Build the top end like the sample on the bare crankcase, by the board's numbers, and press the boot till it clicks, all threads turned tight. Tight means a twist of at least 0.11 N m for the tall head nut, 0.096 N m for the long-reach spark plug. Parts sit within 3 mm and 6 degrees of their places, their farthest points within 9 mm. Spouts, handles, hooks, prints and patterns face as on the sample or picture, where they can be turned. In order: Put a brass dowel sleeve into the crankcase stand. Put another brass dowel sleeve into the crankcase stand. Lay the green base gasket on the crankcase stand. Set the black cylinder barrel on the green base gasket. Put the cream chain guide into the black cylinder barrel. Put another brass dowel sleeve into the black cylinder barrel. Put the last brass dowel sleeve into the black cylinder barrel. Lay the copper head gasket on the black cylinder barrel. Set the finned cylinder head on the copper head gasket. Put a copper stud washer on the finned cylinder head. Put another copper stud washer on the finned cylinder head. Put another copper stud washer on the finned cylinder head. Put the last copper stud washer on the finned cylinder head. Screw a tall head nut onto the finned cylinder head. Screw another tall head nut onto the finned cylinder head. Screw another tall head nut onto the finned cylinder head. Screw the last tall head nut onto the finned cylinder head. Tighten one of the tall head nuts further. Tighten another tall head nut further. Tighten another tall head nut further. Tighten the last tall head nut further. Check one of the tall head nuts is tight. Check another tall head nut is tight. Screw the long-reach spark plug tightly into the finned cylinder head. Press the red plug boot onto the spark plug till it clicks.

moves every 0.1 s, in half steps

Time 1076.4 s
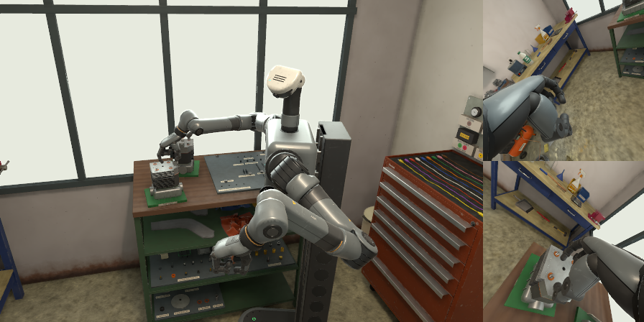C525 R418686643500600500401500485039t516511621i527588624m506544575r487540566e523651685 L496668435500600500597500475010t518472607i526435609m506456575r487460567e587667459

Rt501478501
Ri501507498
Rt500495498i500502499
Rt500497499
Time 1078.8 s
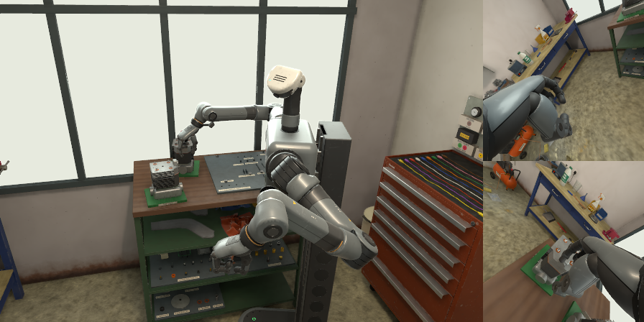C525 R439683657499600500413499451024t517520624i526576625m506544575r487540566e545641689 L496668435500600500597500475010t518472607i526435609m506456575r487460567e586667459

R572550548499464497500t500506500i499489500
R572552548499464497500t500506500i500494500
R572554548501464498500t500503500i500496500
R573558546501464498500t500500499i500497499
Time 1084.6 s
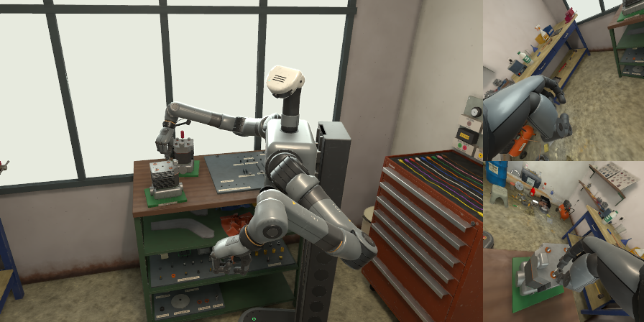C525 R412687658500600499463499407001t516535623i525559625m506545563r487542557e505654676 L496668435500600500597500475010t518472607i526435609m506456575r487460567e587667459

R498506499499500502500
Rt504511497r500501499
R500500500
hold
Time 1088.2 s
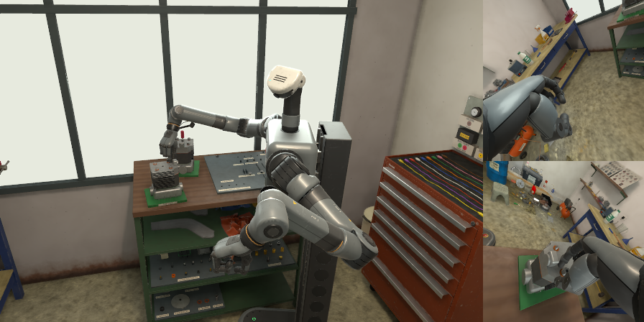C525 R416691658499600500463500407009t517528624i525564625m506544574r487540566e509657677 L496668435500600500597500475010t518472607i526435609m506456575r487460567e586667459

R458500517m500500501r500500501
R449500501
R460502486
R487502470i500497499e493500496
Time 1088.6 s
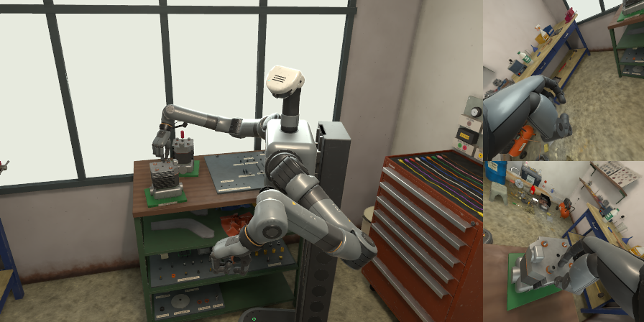C525 R407691658500600500463500407009t517529624i525564625m506544575r487540567e500655672 L496668435500600500597500475010t518472607i526435609m506456575r487460567e587667459

R520500471i500499500e525504515
R545498480
R549498500
R539498516
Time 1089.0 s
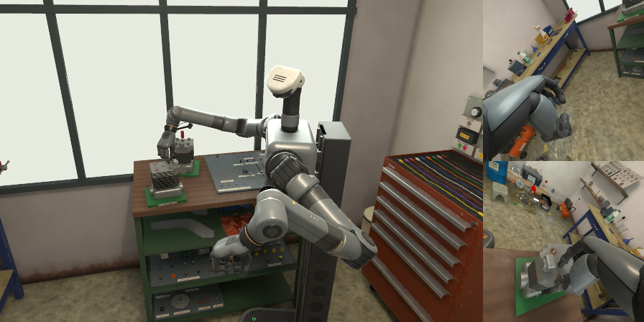C525 R414691655500600500463500407012t515526624i525564625m506544575r487540567e507656677 L496668435500600500597500475010t518472607i526435609m506456575r487460567e586667459

R509498529
R481500531
R460502518
R451502502
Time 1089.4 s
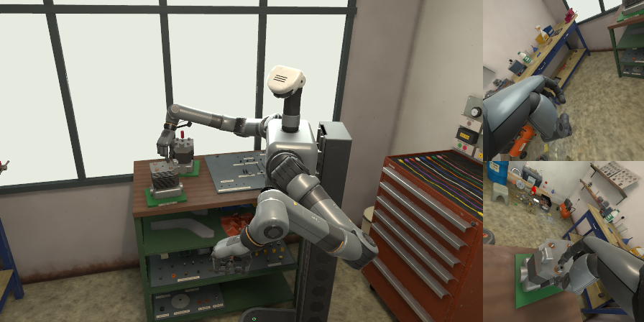C525 R411690660500600500463500407011t517528624i525569626m506544575r487540567e505655675 L497668435500600500597500475010t518472607i526435609m506456575r487460567e587667459

R460502486
R484502471
R519500470
R545498480
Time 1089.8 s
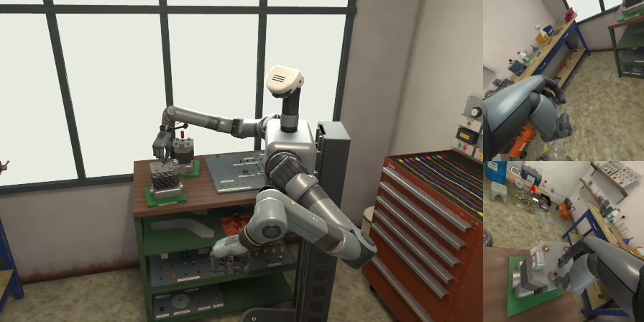C525 R410691655500600500463500407010t514527624i525564625m506544575r487540567e502656673 L496668435500600500597500475010t518472607i526435609m506456575r487460567e587667459

R549496500
R542498514
R511498529
R481502531
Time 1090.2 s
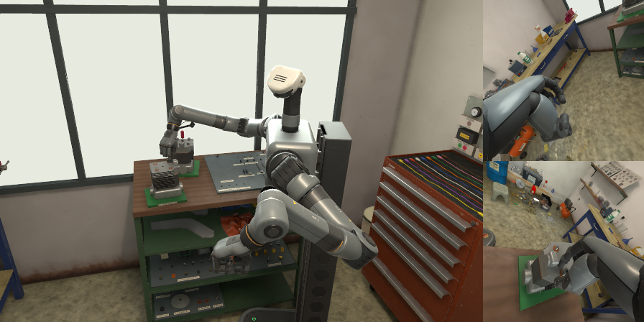C525 R416690659499600500463500407009t517528624i525564625m506544575r487540567e509656677 L497668435500600500597500475010t518472607i526435609m506456575r487460567e586667459

R457502519
R449502501
R462502487
R487502470
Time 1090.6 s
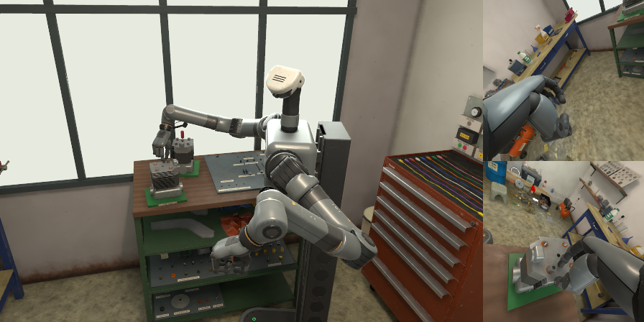C525 R407691658500600500463500407009t517528624i525564625m506544575r487540567e500655672 L496668435500600500597500475010t518472607i526435609m506456575r487460567e587667459

R519498470
R543496479e543504528
R549498500
R542500514
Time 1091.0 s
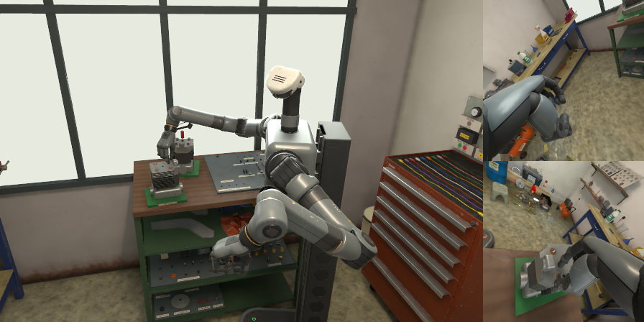C525 R415691656500600500463500407010t516527624i525564625m506544575r487540567e507656677 L496668435500600500597500475010t518472607i526435609m506456575r487460567e586668459

R512498527
R483500532
R457502519
R449502501
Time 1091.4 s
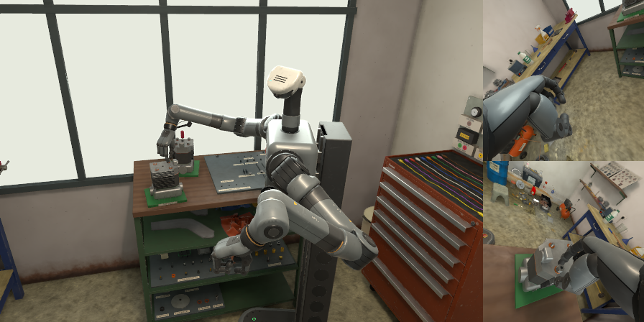C525 R411690660500600500463499407011t517528624i525568626m506544575r487540567e505655675 L497668435500600500597500475010t518472607i526435609m506456575r487460567e586667459

R460502486
R486502472i500497499
R520500471
R545498480
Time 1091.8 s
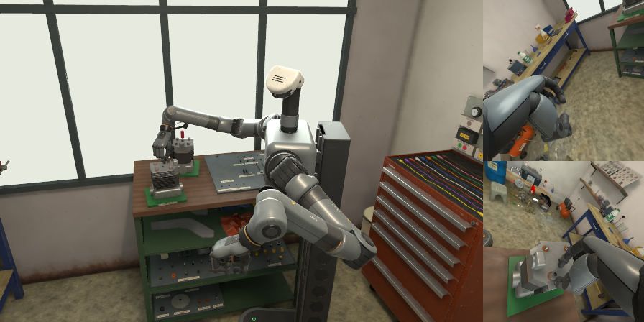C525 R410691655500600500463500407010t514527624i525563625m506544575r487540567e502656674 L496668435500600500597500475010t518472607i526435609m506456575r487460567e586667459

R549496500i500501500
R540498514
R512498527
R483500532
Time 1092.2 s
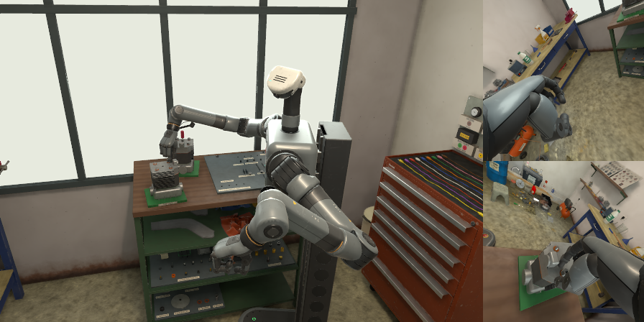C525 R416690659499600500463500407009t517528624i525564625m506544575r487540567e509656678 L496668435500600500597500475010t518472607i526435609m506456575r487460567e586667459

R457502519
R449502501
R460502486i500494499
R487502470
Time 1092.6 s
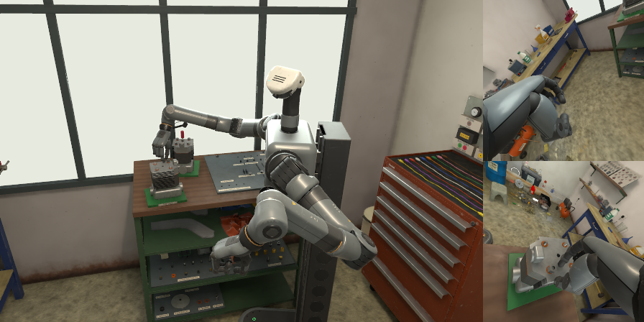C525 R407691658500600500463500407009t517529624i525564625m506544575r487540567e500655673 L496668435500600500597500475010t518472607i526435609m506456575r487460567e587668459

R519498470i500499500
R543498479
R549498500
R542500514e540494524
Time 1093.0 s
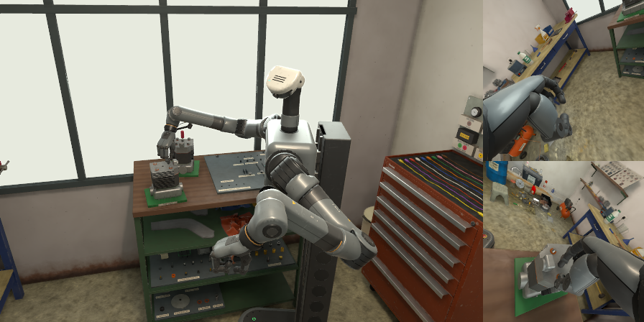C525 R414691655500600500463500407012t515525624i525564625m506544575r487540567e507657676 L496668435500600500597500475010t518472607i526435609m506456575r487460567e586667459

R514498528t503504499
R483500532t500501500
R457502519
R449502501
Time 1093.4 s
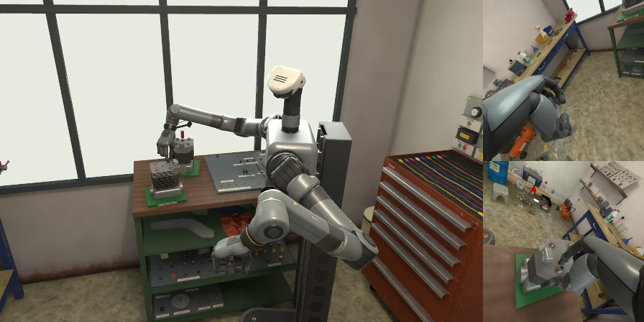C525 R411690660500600500463500407011t517529624i525569626m506544575r487540567e505655676 L497668435500600500597500475010t518472607i526435609m506456575r487460567e586667459

R460502486
R487502470
R520498471
R545496480
